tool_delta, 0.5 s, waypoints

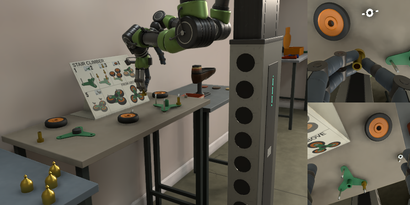R -16 193 1658, 0 100 0, 81 0 59, 126, tips 0 -75 146, 12 74 147, -12 74 147. L -54 263 1336, -1 100 -3, 43 3 90, 3, tips 0 12 145, 12 -8 146, -12 -8 147. Base. Camera 398, -1 24 97, 100 4 0

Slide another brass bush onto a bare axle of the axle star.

R500500500 L451603512500500508497t500496499i500503499m500502499 B500500500
